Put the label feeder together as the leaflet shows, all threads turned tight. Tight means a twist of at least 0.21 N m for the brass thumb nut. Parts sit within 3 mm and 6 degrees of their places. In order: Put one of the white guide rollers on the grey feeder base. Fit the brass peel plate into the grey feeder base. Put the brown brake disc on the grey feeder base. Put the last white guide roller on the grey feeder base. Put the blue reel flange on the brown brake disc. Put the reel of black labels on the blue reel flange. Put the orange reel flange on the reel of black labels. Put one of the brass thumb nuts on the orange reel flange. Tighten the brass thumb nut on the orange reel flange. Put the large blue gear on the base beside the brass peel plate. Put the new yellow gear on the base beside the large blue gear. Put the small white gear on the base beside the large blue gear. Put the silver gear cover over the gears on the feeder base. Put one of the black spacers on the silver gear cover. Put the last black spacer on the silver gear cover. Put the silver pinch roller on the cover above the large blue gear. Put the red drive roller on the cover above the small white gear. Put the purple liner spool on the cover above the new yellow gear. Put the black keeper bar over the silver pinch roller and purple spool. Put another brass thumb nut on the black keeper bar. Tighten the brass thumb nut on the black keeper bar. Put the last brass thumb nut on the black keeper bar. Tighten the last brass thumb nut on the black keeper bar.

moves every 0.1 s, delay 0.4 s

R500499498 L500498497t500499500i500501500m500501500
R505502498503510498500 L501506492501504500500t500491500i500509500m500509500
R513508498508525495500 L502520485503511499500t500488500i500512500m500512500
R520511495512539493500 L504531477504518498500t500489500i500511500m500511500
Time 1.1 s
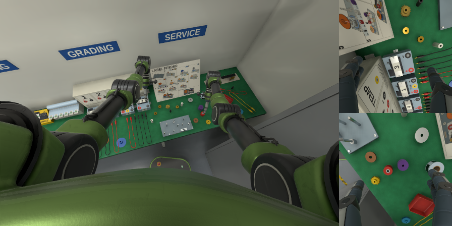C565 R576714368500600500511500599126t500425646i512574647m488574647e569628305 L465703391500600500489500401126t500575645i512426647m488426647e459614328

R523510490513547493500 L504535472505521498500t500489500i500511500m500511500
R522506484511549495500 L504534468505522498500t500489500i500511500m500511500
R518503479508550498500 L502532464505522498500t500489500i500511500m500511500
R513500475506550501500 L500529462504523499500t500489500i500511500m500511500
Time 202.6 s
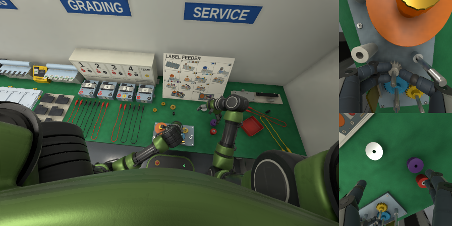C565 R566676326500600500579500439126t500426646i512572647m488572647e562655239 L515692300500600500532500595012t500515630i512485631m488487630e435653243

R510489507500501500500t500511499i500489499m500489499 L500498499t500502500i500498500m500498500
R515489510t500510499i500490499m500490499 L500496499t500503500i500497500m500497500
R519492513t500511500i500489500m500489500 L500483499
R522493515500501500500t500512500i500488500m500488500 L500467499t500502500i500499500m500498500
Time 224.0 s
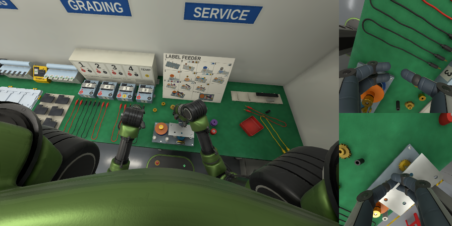C565 R524671314506600493567491426000t500495644i512500644m488506645e564655236 L464675317500600500475500597018t500518630i512483630m488483631e443650224

R500497500
hold
hold
hold
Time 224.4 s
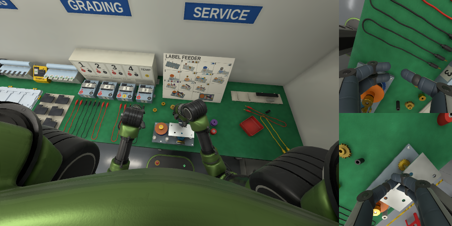C565 R524670314506600493567491426000t500495644i512500644m488507645e564655237 L464675317500600500475500597018t500518630i512483630m488483631e443650224

R501499499500501500500
R502499499
R502500499499501500500
R502502499
R501503500
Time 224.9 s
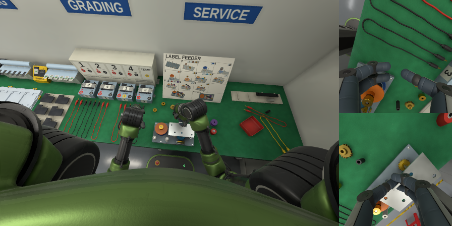C565 R524669314506600493567491426000t500495644i512500644m488507645e564655237 L464675317500600500475500597018t500518630i512483630m488483631e443650224

R501503500
R501502499
R501501497
R499500497
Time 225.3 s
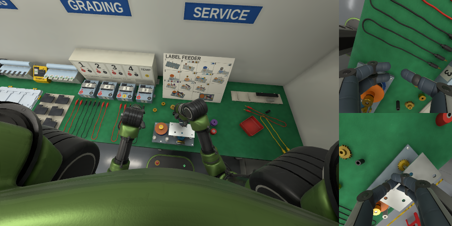C565 R524670314506599492566490425000t500495644i512500644m488507645e564655237 L464675317500600500475500597018t500518630i512483630m488483631e443650224

R498500498
R498500500
R499501502
R500502501
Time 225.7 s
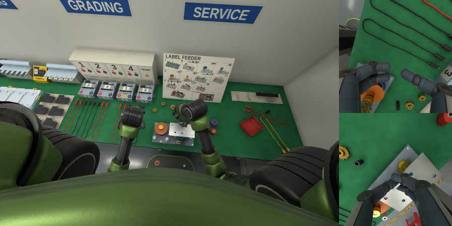C565 R525671314506599492566490425000t500495644i512500644m488506645e564655236 L464675317500600500475500597018t500518630i512483630m488483631e443650224

R501503499
hold
hold
hold
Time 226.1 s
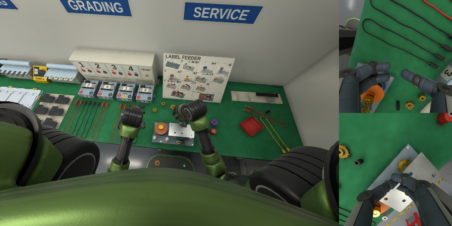C565 R524671314506599492566490425000t500495644i512500644m488507645e564655237 L464675317500600500475500597018t500518630i512483630m488483631e443650224

R500496499
R500492499
R500488499
R500486499
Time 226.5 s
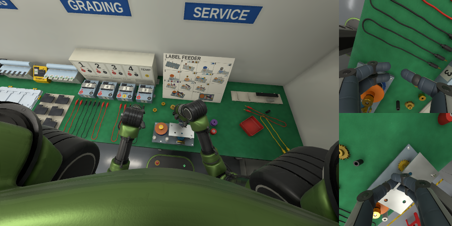C565 R524672314506600492566490425000t500495644i512500644m488507645e564655236 L464675317500600500475500597018t500518630i512483630m488483631e443650224

R500489499
hold
hold
hold
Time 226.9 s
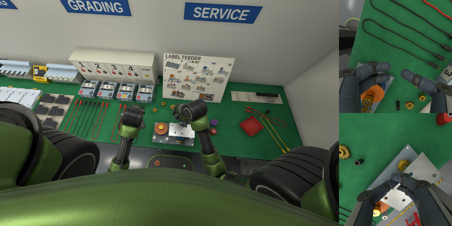C565 R524668314506600492566490425000t500495644i512500644m488507645e563655237 L464675317500600500475500597018t500518630i512483630m488483631e443650224

R499503499
R499507498499501500500
R499508498
R500506499
R500504500
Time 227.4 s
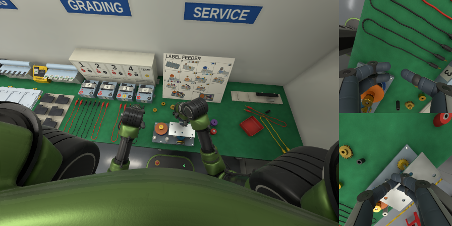C565 R524667314506599492566490425000t500495644i512500644m488507645e563655238 L464675317500600500475500597018t500518630i512483630m488483631e443650224

R501503500
R501502499
R501501498
R499500498
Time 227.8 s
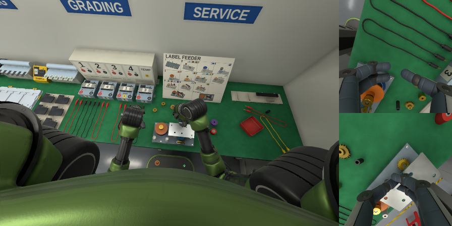C565 R524670314506599491565489425000t500495644i512500644m488507645e563655237 L464675317500600500475500597018t500518630i512483630m488483631e443650224

R498500498
R498500500
R499501501
R500502501
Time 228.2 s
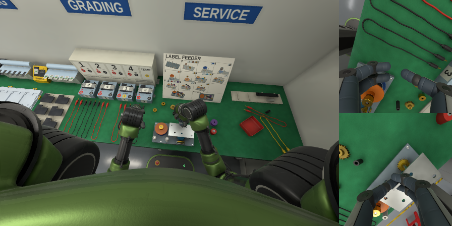C565 R524671313506599491565489425000t500495644i512500644m488507645e564655236 L464675317500600500475500597018t500518630i512483630m488483631e443650224

R501504499
hold
hold
hold
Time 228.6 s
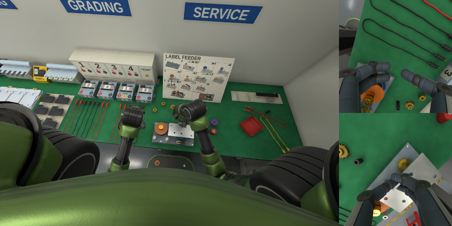C565 R524671314506599491565489425000t500495644i512500644m488507645e564655237 L464675317500600500475500597018t500518630i512483630m488483631e443650224

R500497498
R500493498
R500493499
R500495499
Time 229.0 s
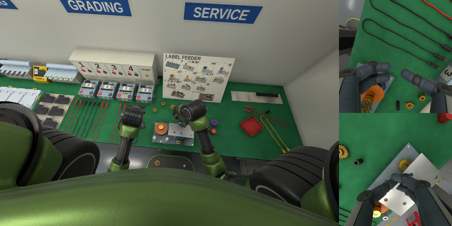C565 R524671314506599491565489425000t500495644i512500644m488506645e564655236 L464675317500600500475500597018t500518630i512483630m488483631e443650224

R500497499
hold
hold
hold
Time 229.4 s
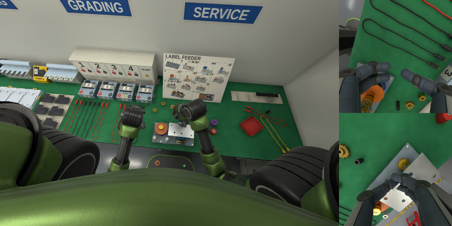C565 R524670314506599491565489425000t500495644i512500644m488506645e563655237 L464675317500600500475500597018t500518630i512483630m488483631e443650224

R501500501501500499500
R503500502
R503501501501499498500
R502501500
hold
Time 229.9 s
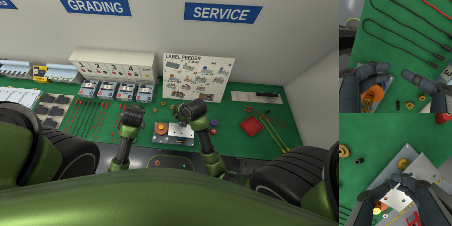C565 R524669314506599491565489425000t500495644i512500644m488506645e563655237 L464675317500600500475500597018t500518630i512483630m488483631e443650224

hold
hold
R500501499
hold
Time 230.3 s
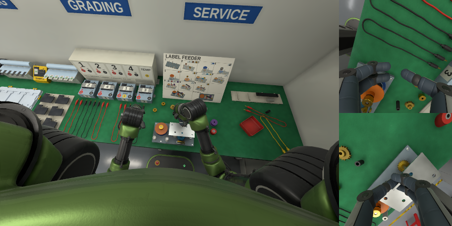C565 R524670314508599492566489425000t500495644i512500644m488506645e563655237 L464675317500600500475500597018t500518630i512483630m488483631e443650224

R500503499
R500503499
R500504499
R500504499
R500505499
R501506499
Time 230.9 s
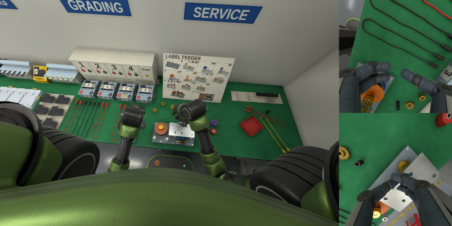C565 R524671314508599492566489425000t500495644i512500644m488506645e564655237 L464675317500600500475500597018t500518630i512483630m488483631e443650224

hold
hold
hold
hold
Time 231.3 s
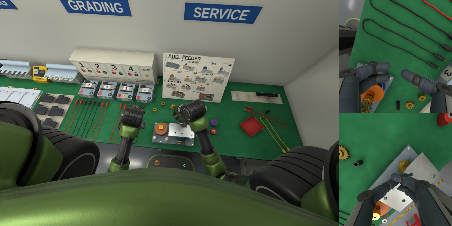C565 R524672314508599492566489425000t500495644i512500644m488506645e564655236 L464675317500600500475500597018t500518630i512483630m488483631e443650224

R499500500
R499501500
R499502500
R500503499
R500503499
R500503499
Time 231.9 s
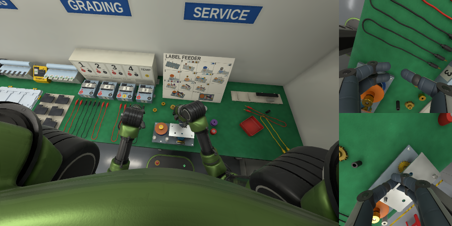C565 R524674314508599492566489425000t500495644i512500644m488506645e564655235 L464675317500600500475500597018t500518630i512483630m488483631e443650224

R500503499
R500503499
R500502499
hold
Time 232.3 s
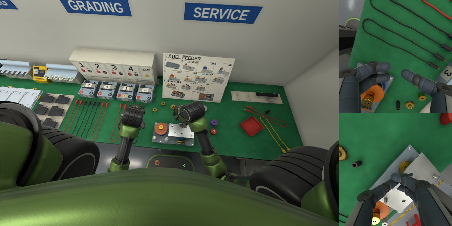C565 R524675314508599492566489425000t500495644i512500644m488507645e564655235 L464675317500600500475500597018t500518630i512483630m488483631e443650224

hold
R500499499
R500497499
R501497500
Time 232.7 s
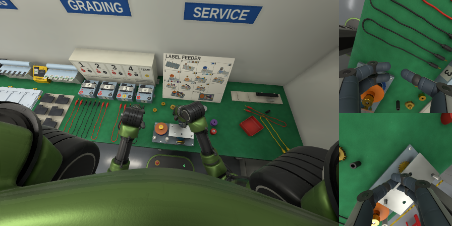C565 R524676314508599492566489425000t500495644i512500644m488507645e565654235 L464675317500600500475500597018t500518630i512483630m488483631e443650224

hold
hold
R501500500
R500500499
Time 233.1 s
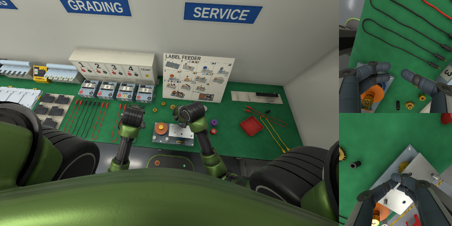C565 R524675314508599492566489425000t500495644i512500644m488507645e565654235 L464675317500600500475500597018t500518630i512483630m488483631e443650224

R500501499
hold
hold
hold
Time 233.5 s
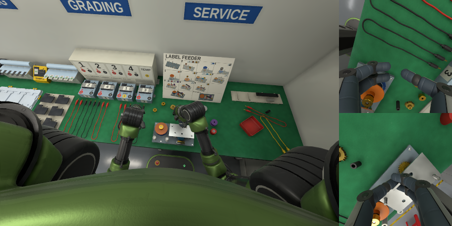C565 R525675314508599492566489425000t500495644i512500644m488507645e565654235 L464675317500600500475500597018t500518630i512483630m488483631e443650224

R500500499
R499502499
R499504499
R500506499t500516491m500481489
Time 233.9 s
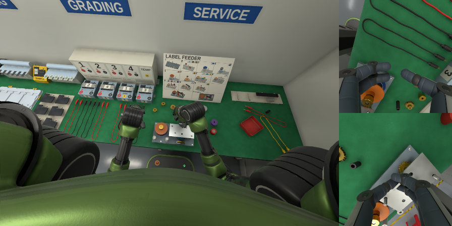C565 R525675314508599492566489425000t500495644i512500644m488507645e565654235 L464675317500600500475500597018t500518630i512483630m488483631e443650224

R500509499
R501512499
R500514499
R500514499
R500511499
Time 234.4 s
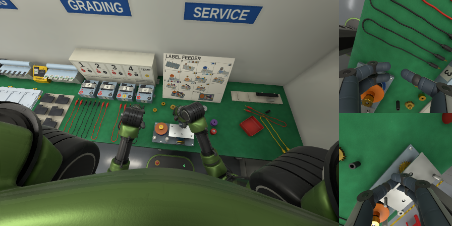C565 R524677314508599492566489425000t500496644i512500644m488507645e565654234 L464675317500600500475500597018t500518630i512483630m488483631e443650224

R500507500
hold
hold
R500500499
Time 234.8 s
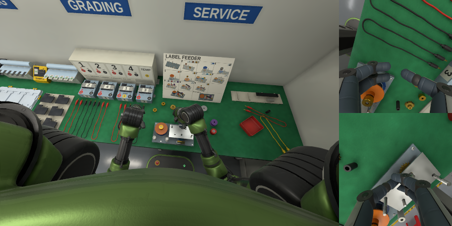C565 R524683314508599492566489425000t500496644i512500644m488507645e566654232 L464675317500600500475500597018t500518630i512483630m488483631e443650224

hold
hold
R500499499t500508496i500495497m500490495
R500497499t500501500i500499500m500499500
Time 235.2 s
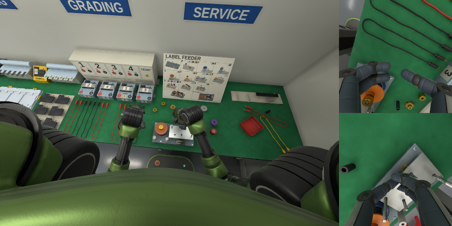C565 R524683314508599492566489425000t500496644i512500644m488507645e566654232 L464675317500600500475500597018t500518630i512483630m488483631e443650224

R500496499t500499500i500501500m500501500
R501493499t500497500i500502500m500502500
R508483500t500496499i500503499m500503499
R518472503t500491500i500510501m500508500
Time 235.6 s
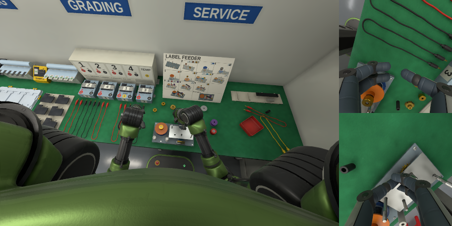C565 R524683314508599492566489425000t500495644i512500644m488507645e566654232 L464675317500600500475500597018t500518630i512483630m488483631e443650224

R537472506t500488501i500515502m500514500
R553480509501500501500t500489501i500514502m500509501
R564489511t500493501i500510502m500504501
R568495511501500501500i500506501
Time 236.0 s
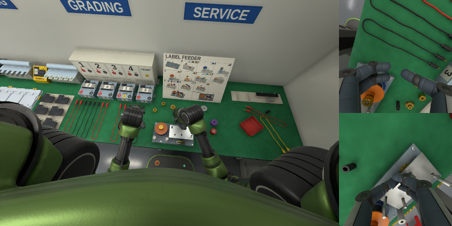C565 R527678314508599492566489425000t500490644i512504644m488512645e565654233 L464675317500600500475500597018t500518630i512483630m488483631e443650224

R569497512501500500500
R569499512501500500500t500499500
R569500512501500500500
R569500512501500500500
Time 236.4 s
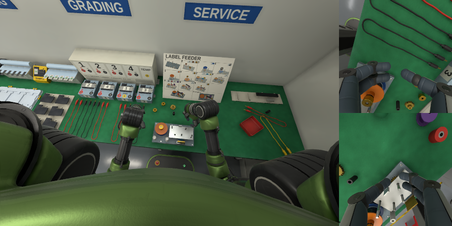C565 R544673317506600493566491425022t500480645i512518646m488521646e563654232 L464675317500600500475500597018t500518630i512483630m488483631e443650224

R569500512501500500500
R569499512501500500500
R569499512501500500500
R569499512501500500500
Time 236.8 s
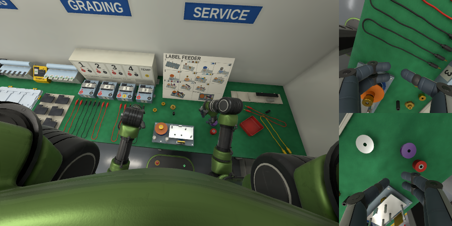C565 R571673322505600494566492425024t500479645i512520647m488520647e561655237 L464675317500600500475500597018t500518630i512483630m488483631e443650224

R569499512501500501500
R569499511
R569499511501500500500
R568499511501500500500
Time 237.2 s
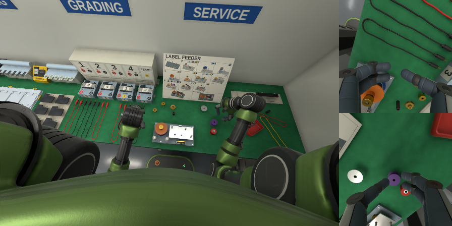C565 R592673326504600496566494425024t500479645i512520647m488520647e566654248 L464675317500600500475500597018t500518630i512483630m488483631e442650224

R568499512502500500500
R568499512
R568499512501500500500
R568499511501500500500
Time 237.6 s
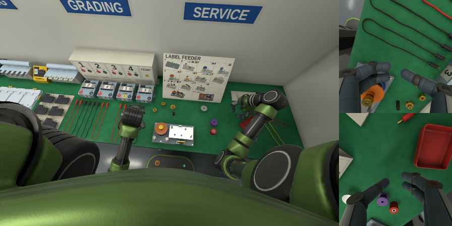C565 R616673330503600497566496425024t500479645i512520647m488520647e578651259 L464675317500600500475500597018t500518630i512483630m488483631e442650224

R568500511501500501500
R567502511
R567506512501500500500
R563512511502500500500
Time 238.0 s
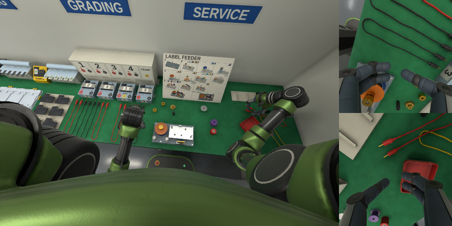C565 R643673335501600498566498425024t500479645i512520647m488520647e593645268 L464675317500600500475500597018t500518630i512483630m488483631e442650224

R551520509
R535525506
R518520503
L498500499
